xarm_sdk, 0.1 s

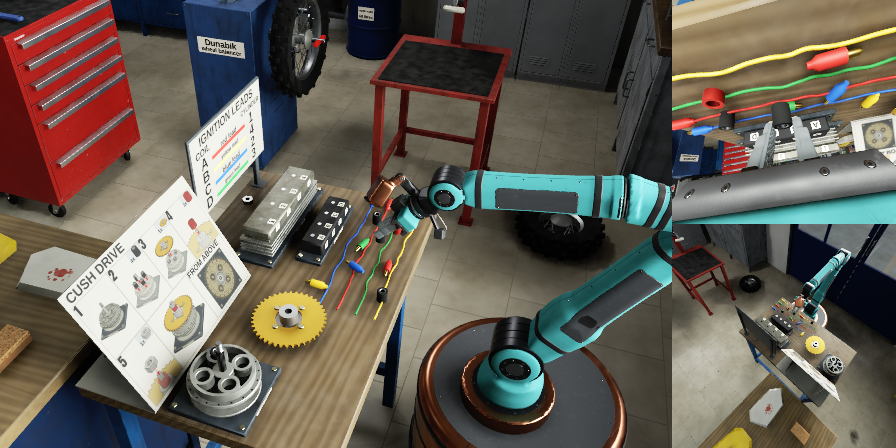R 341 -276 67, 48 -48 -73, 70 71 0, 25. Base. Camera 981 785 1055, -34 -71 -62, -90 43 0
arm.set_servo_cartesian([340.9, -275.7, 66.8, -179.8, 42.9, 135.3])
arm.set_gripper_position(193)
base.move(0.0, 0.0, 0.0)

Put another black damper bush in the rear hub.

arm.set_servo_cartesian([392.2, -247.1, 95.3, -179.8, 42.9, 139.9])
arm.set_gripper_position(3)
base.move(0.1, 0.1, 0.0)
